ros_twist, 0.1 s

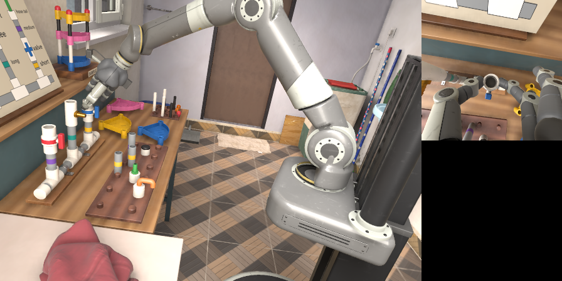R 834 22 175, 53 23 -82, 45 -89 4, 25, tips 0 -27 175, 30 94 176, 0 22 177, -30 94 176. Base. Camera 122 792 544, 29 -86 -42, -91 -38 15

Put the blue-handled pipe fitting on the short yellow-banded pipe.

twist: {linear: {x: -0.001, y: -0.004, z: -0.010}, angular: {x: 0.00, y: 0.00, z: 0.00}}
gripper: {position: 0.010}
thumb: {thumb_x: 0.000, thumb_y: 0.000, thumb_z: 0.000}
index: {index_x: 0.000, index_y: 0.000, index_z: 0.000}
middle: {middle_x: 0.000, middle_y: 0.000, middle_z: 0.000}
ring: {ring_x: 0.000, ring_y: 0.000, ring_z: 0.000}
cmd_vel: {linear: {x: 0.000, y: 0.000}, angular: {z: 0.00}}
